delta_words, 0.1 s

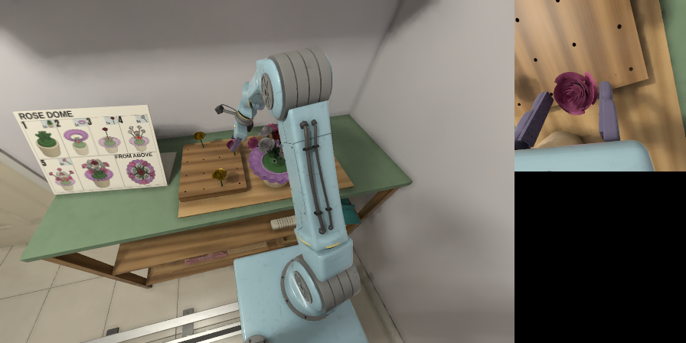R -95 476 571, -45 89 -4, -6 1 100, 61. Camera 1369, 0 77 64, 100 0 0

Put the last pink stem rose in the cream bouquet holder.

R left 10 down 21 near 2 tipaway 0
